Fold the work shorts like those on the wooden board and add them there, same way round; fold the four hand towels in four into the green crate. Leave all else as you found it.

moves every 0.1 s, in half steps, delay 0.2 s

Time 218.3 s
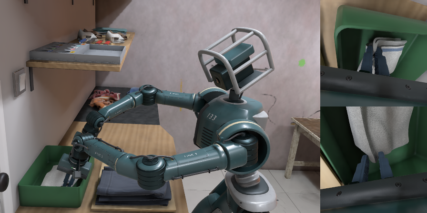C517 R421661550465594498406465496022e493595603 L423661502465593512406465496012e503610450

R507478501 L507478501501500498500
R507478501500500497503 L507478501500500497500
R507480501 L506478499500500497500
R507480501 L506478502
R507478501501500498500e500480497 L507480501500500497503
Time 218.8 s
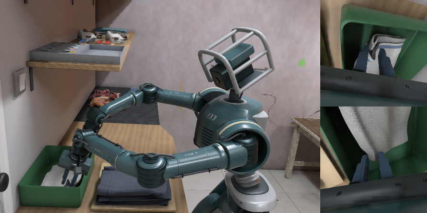C517 R422657550467594498406467496022e493592603 L424657502467594512406467496022e502608450

R506476499501500496500 L507480501500500497506
R507472501 L507472501500500497500
R507466501500502497505 L507464501501500496500
R509462502500502497500 L509460502e500474497
R510462500501500496503 L509464502500500497505
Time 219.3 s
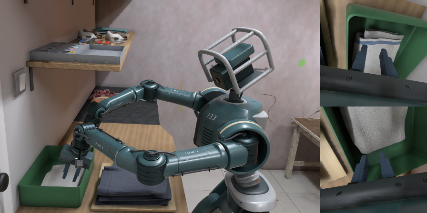C517 R424650550470595498405470495025e493588604 L426650502469594512405469496028e502605449

R508462499 L508464499500500497500
R508462499500500497511 L509460502501500496511
R504448501501500496500 L506446499501500493500
R502432501502500491514 L502432501501500493514
R500426500500500490500 L500426500501500493500
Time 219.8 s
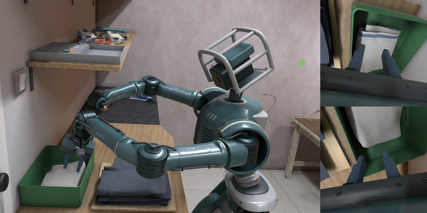C517 R427640550472596498404472496042e494583605 L429640503472595513404472496041e502599449

R500432500500500490500 L500432500500500490500
R500458500 L500458500
hold
R497500500
hold
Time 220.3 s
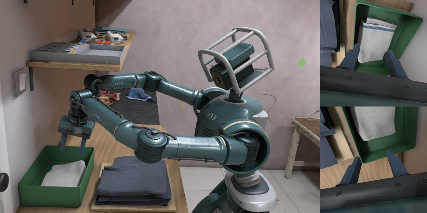C517 R427623550479598499402479496056e495577600 L429623503479597513402479496055e501590455

hold
R503502510503486500504 L507500498501490498500
R504506521506472499508 L515500497501480498500
R505506527506466499500 L521500496503476500500
R505504527506466499504 L520500498504474498500e505496481
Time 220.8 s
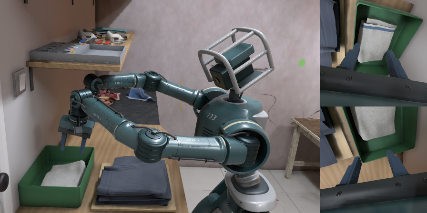C517 R427623551480598499402480492057e495577600 L430623502479597513402480493055e501590454

R506504525506466499500 L519500495502474497500
R506506525506466499504 L520500498502476497500
R506506525506466499500 L521500496502476497500
R504506524506466499505 L521500496502476497500
R506506525507466498500 L521500496502476497500
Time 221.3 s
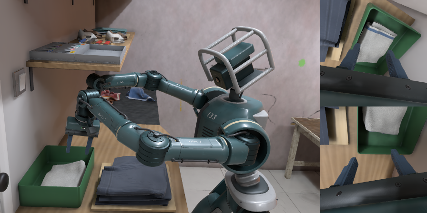C517 R429625558480598498410481460072e496577608 L435623501478597510407482470055e502590449

R505506527507466498504 L520500498502476497500
R506506525506466499500 L520500498501476498500
R506506525506466499504 L521500496501476498500
R503504525507468501500 L521500496502476497500
R503504525507468501504 L520500498504476498500
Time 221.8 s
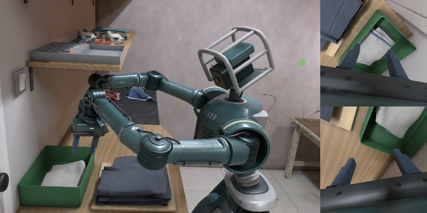C517 R430626565482598497428485432081e498579614 L441623500478597507416484448055e504591446

R506504525506466499500 L520500498504476498500
R506504525506466499505 L521500496502476497500e506496489
R506506525506466499500 L521500496502476497500e506494489
R506506525507466498504 L521500496502476497500e506498489
R505504527507468498500 L521498496502476497500e505500491
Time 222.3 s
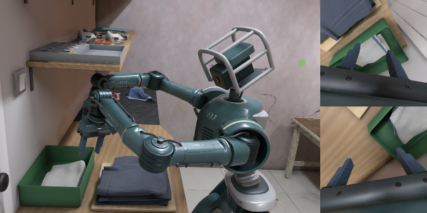C517 R431627572483599498453490412094e500580619 L446623499479598504430488430055e505591442

R505506527506468499504 L520500498502474497500e505496494
R505506527506466499500e509500517 L520500498502474497500e505498494
R504504524506466499504 L521500496502476497500
R504502524506466499500 L521500496501476498500
R506506525507466498505 L521502496501476498500
